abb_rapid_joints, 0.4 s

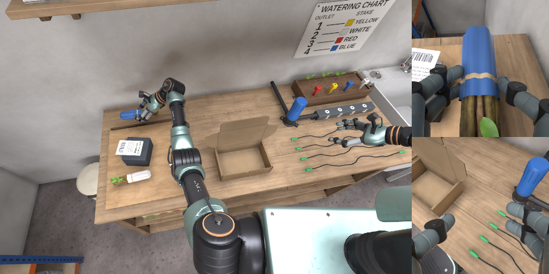R joints -5 89 134 93 -40 80, 463 -229 274, 48 57 -67, 77 -64 0, 59, tips 0 -39 145, 12 38 146, -12 38 146. L joints 50 17 51 -38 -92 166, 624 576 169, -5 76 -64, 100 6 0, 36, tips 0 27 145, 12 -26 147, -12 -24 146. Torso joints 749. Base. Camera 47 262 922, 52 0 -86, 1 -100 0
T_ROB_R: MoveAbsJ [-4.7,88.7,133.6,93.0,-39.8,80.2], vmax, fine, tool0;
T_ROB_R: g_MoveTo 59.2;
T_ROB_R: Set_thumb [0.0,-38.7,145.4];
T_ROB_R: Set_index [11.5,37.6,146.4];
T_ROB_R: Set_middle [-11.5,37.6,146.4];
T_ROB_L: MoveAbsJ [50.0,17.1,51.1,-38.2,-92.3,166.3], vmax, fine, tool0;
T_ROB_L: g_MoveTo 35.7;
T_ROB_L: Set_thumb [0.0,27.4,145.0];
T_ROB_L: Set_index [11.5,-26.2,146.6];
T_ROB_L: Set_middle [-11.5,-24.4,146.5];
Set_torso [748.7];
Set_base [0.0,0.0,0.0];

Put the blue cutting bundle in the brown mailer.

T_ROB_R: MoveAbsJ [-5.1,90.0,134.0,93.3,-38.6,80.6], vmax, fine, tool0;
T_ROB_R: g_MoveTo 59.7;
T_ROB_R: Set_thumb [0.0,-39.0,145.5];
T_ROB_R: Set_index [11.5,38.0,146.4];
T_ROB_R: Set_middle [-11.5,38.0,146.4];
T_ROB_L: MoveAbsJ [49.4,17.3,52.4,-38.0,-92.8,165.9], vmax, fine, tool0;
T_ROB_L: g_MoveTo 21.0;
T_ROB_L: Set_thumb [0.0,14.0,141.0];
T_ROB_L: Set_index [11.5,-11.5,142.6];
T_ROB_L: Set_middle [-11.5,-15.8,144.4];
Set_base [-14.0,-4.4,4.7];
